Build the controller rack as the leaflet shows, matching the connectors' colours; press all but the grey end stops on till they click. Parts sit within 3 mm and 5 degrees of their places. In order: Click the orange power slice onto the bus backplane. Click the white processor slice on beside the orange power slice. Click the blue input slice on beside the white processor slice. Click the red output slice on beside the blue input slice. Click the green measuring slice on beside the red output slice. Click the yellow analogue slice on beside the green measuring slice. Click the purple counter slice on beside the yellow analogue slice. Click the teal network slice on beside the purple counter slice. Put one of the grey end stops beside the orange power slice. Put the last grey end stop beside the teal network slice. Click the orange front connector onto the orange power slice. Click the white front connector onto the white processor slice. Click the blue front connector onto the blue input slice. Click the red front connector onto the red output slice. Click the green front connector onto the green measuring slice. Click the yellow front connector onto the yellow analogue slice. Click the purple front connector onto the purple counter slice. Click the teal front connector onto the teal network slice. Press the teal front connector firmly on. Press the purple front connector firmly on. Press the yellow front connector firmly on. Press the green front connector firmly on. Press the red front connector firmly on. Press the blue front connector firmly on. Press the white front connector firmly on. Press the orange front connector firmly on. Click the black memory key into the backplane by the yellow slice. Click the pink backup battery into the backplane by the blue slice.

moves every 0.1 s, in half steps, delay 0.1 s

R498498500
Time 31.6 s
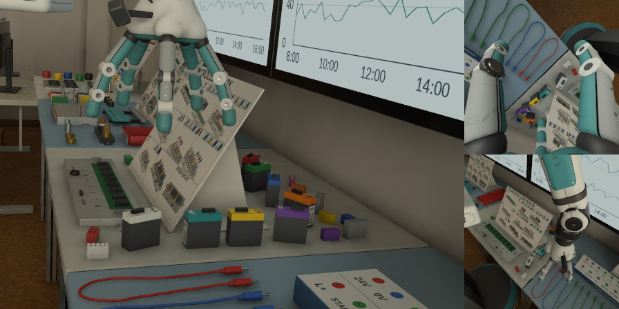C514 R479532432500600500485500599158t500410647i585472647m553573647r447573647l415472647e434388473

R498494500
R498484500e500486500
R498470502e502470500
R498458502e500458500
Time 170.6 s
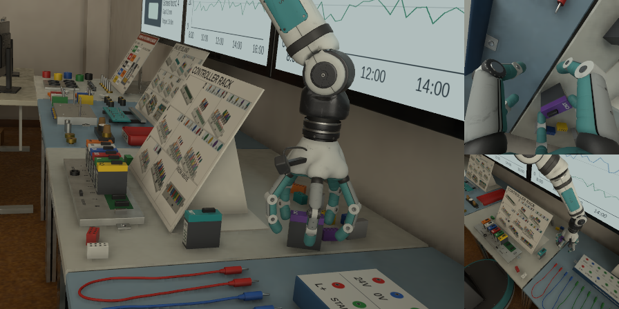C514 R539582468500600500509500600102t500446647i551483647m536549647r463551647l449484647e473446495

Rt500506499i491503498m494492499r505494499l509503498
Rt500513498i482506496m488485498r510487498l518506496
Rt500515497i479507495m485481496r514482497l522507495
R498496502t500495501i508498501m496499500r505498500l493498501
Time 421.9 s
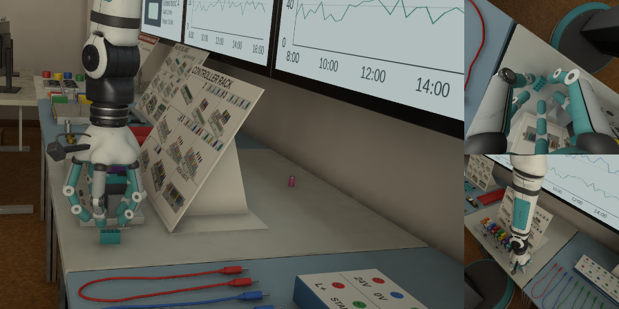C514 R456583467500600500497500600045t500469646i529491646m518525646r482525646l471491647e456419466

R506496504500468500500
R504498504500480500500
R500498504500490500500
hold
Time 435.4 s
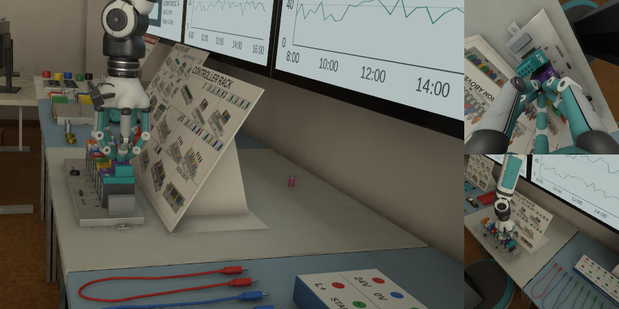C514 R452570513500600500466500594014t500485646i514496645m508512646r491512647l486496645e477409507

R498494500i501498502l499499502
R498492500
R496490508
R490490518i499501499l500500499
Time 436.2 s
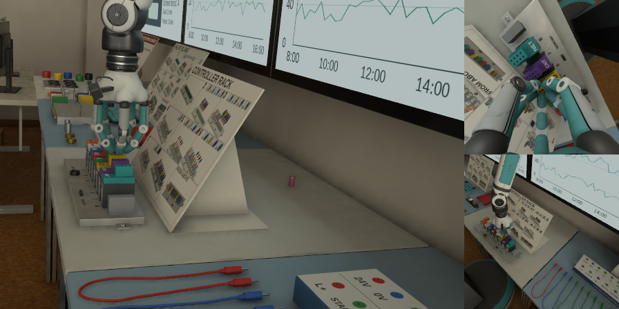C514 R450568520500600500466500594014t500485646i514495647m508512646r491512647l486495647e478407516

R496512506
R498514500
R498514498
R498518500l500500501
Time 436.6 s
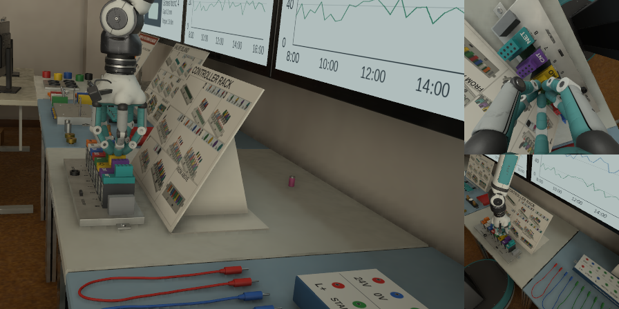C514 R449569523500600500466500594014t500485646i514496646m508512646r491512647l486496646e479410520

R498518500
R498516500i501499502
R498508500l500499502
R498500500
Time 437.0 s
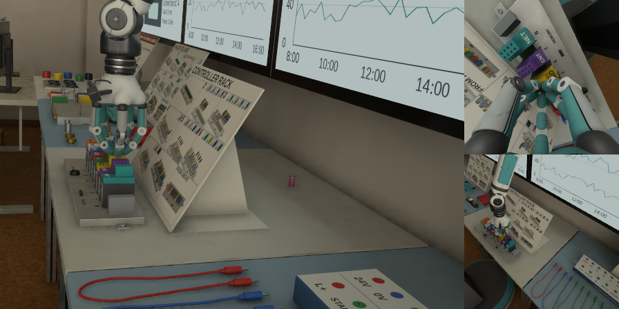C514 R449569523501600500466500594014t500485646i514496646m508512646r491512647l486496646e479410520

R498496500i501499502
R498492500
R494490506
R490490518i500500499
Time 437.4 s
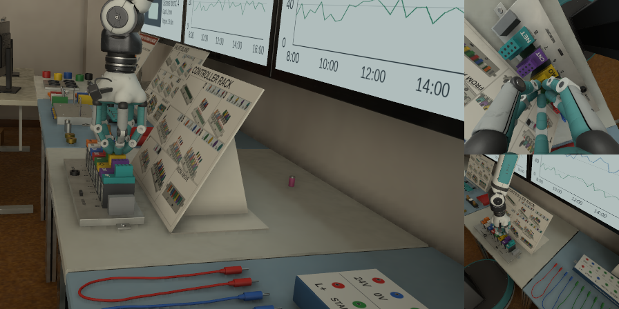C514 R449568523500600500466500594014t500485646i515495648m508512646r491512647l486495647e479409520

R488494534l500500499
R483500542i499500499
R486504534
R492506518
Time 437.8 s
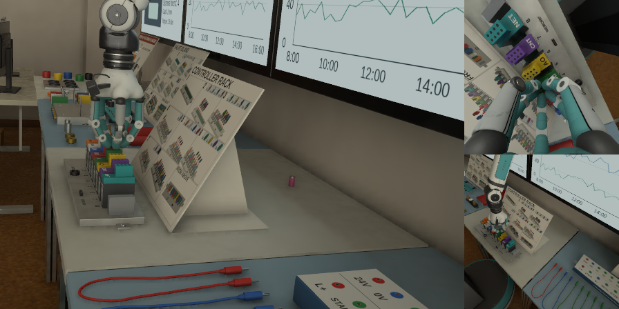C514 R446568531500600500466500594014t500485646i514495647m508512646r491512647l486495646e479409530

R496512506
R498516500
R498514498
R500518498i501500501
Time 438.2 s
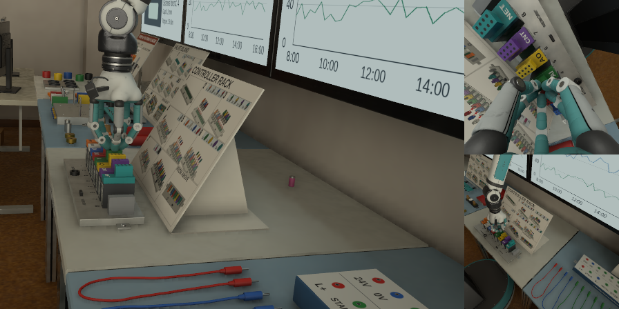C514 R445569532500600500466500594014t500485646i513496646m508512646r491512647l486496646e479411535

Rl500500501
Ri502499502l500499502
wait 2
R498508500i502499503l499499503
R498500500i502498503
R498496500
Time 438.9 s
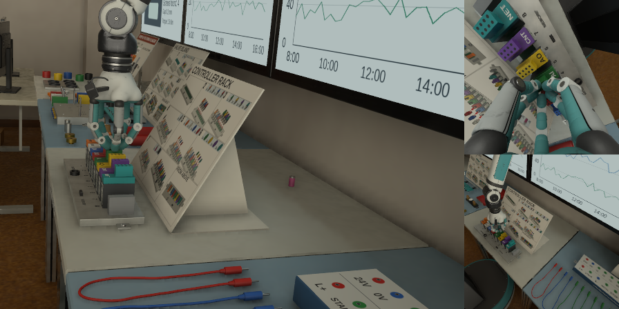C514 R445569532500600500466500594014t500485646i514496646m508512646r491512647l487496646e479411535

R498492500i503499502l498499502
R496490508l497499501
R492492518i500500499l499500499
R486496532l500500498
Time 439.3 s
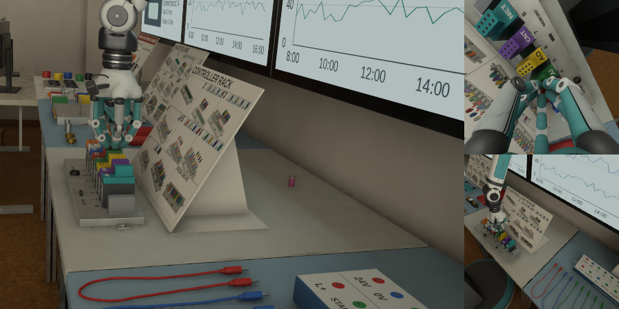C514 R445568533500600500466500594014t500485646i516495648m508512646r491512647l485495648e479409536

R488498526i499501498
hold
hold
R500498494
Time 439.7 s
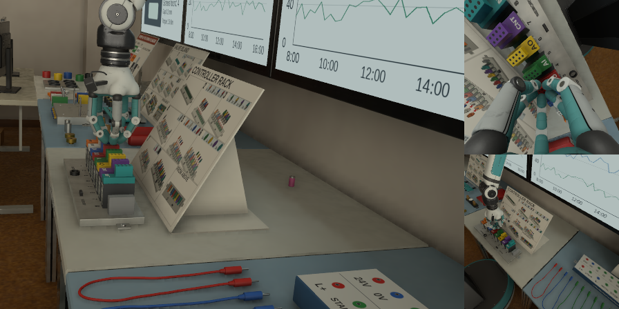C514 R443567538500600500466500594014t500485646i514495646m508512646r491512647l486495646e478409544

R504498484
R506500478
R498500502
R488500530
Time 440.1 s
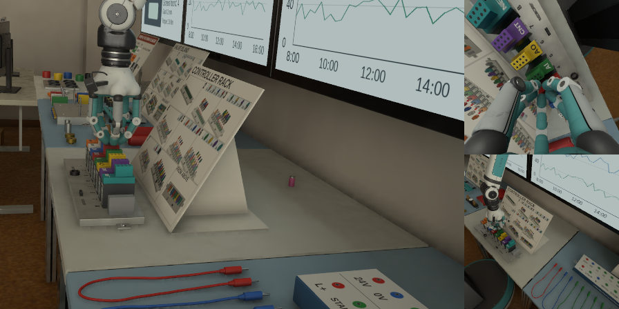C514 R444567535500600500466500594014t500485646i515496646m508512646r491512647l485495646e478409540

R486504534
R490508520
R496512506
R500514498
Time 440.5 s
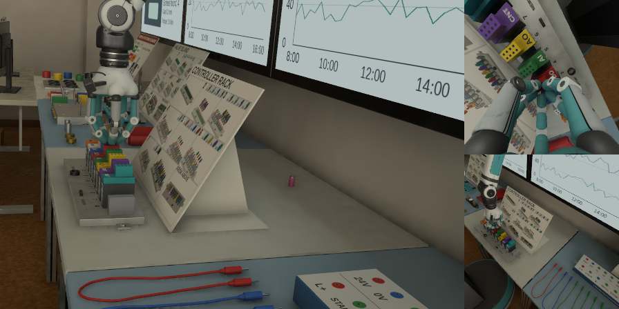C514 R442568541500600500466500594014t500485646i515496646m508512646r491512647l485495646e477411550

R500514498
R500518498i500499501l500500501
hold
Ri500498502l500499502
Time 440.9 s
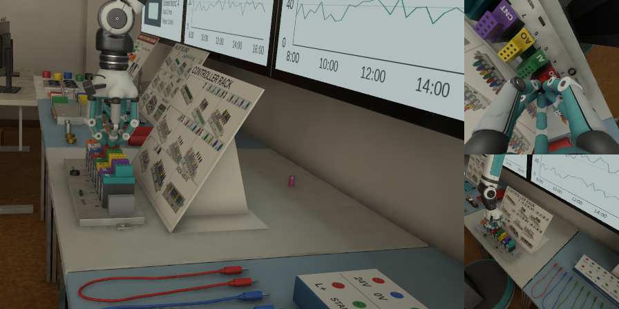C514 R442570541500600500466500594014t500485646i514497645m508512646r491512647l486496645e477412551

R498508500
R498500500i500497503l500498503
R498494498
R498492500
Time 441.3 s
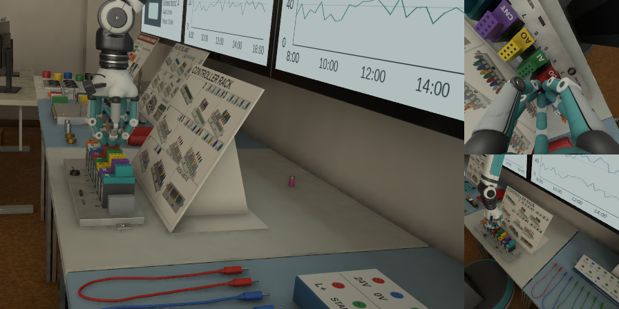C514 R442569541500600500466500594014t500485646i514496647m508512646r491512647l486495647e476412551

R496490506
R492492516i500501499l500501499
R488496532
R483498542
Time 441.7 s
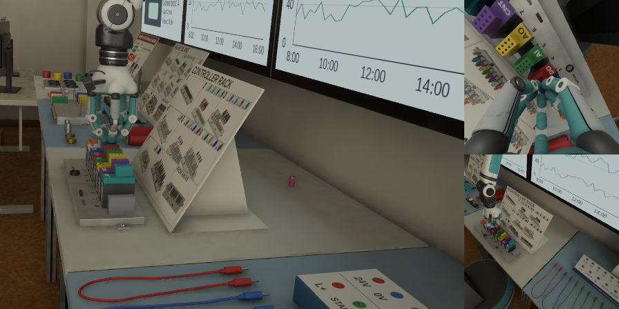C514 R441568544500600500466500594014t500485646i514494648m508512646r491512647l486495648e475410554

R486502534
R492508518
R496512506
R500514498
